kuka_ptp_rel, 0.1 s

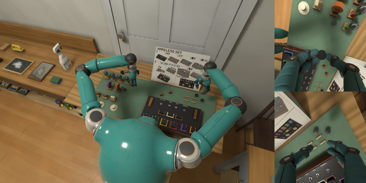R joints 98 57 -87 70 -78 82 -24, 580 -263 149, -1 0 -100, -55 -83 0, 36, tips 0 -27 146, 12 26 147, -12 26 147. L joints 95 68 -68 109 -79 93 79, 440 195 222, 0 0 -100, 96 27 0, 17, tips 0 23 145, 12 -13 145, -12 -9 147. Torso joints 471. Base. Camera -171 -143 1118, 50 27 -82, 36 -93 -8

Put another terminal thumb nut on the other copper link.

R: PTP_REL {A1 -1.31, A2 -1.93, A3 0.17, A4 -2.51, A5 -0.91, A6 -0.86, A7 -9.89}
R: GRIP(36.2)
L: GRIP(1.8)
